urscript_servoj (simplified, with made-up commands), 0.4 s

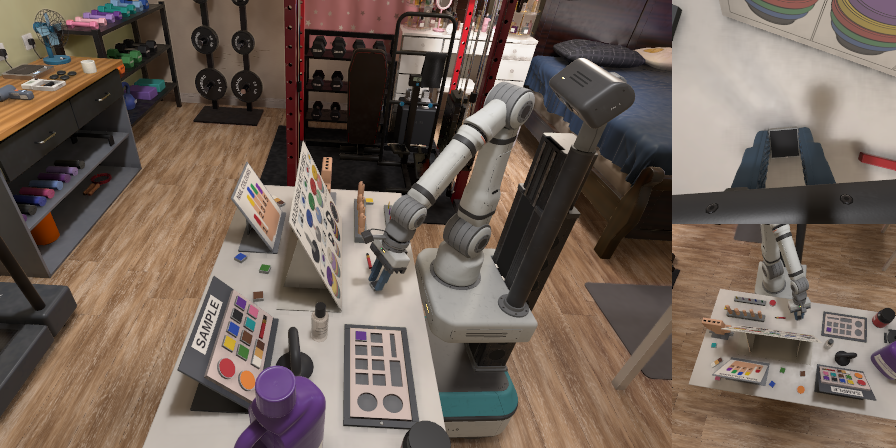R joints -33 -7 139 -7 33 18, 361 180 825, 26 9 -96, 36 -93 1, 26. Torso joints 284. Camera 553 981 1607, -7 -80 -59, -100 5 5
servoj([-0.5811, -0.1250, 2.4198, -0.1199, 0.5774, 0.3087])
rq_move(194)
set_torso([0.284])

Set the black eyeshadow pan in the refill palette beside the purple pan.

servoj([-0.6225, -0.0879, 2.2417, -0.0293, 0.7274, -0.0191])
rq_move(208)
